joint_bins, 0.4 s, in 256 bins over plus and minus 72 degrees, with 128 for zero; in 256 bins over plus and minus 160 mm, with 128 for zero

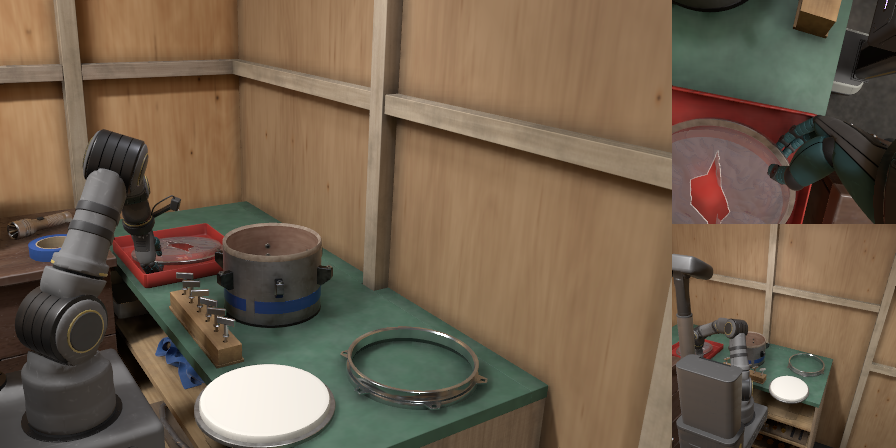R joints -27 28 39 98 -30 43 -154, 341 430 41, 50 67 -55, -33 -44 -83, 17, tips 12 26 103, 20 56 106, 6 56 107. Torso joints 418. Base. Camera -92 -998 618, 51 80 -32, 85 -53 2

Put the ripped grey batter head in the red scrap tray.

123 141 128 106 130 153 122 79 128 123 128 128 132 129 128 132 127 128 128 128 128
